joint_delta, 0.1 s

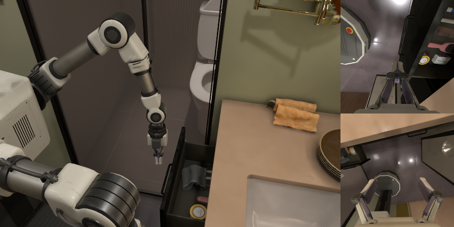R joints 133 0 38 0 -94 0, 679 -248 554, 0 0 -100, 0 -100 0, 96. L joints 133 12 114 13 -15 85, 517 267 216, 10 -18 -98, 96 28 4, 0. Torso joints 423. Camera 842 -428 1140, -28 70 -66, 93 37 0

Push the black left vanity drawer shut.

R501500501500501500500 L443515493776525225500
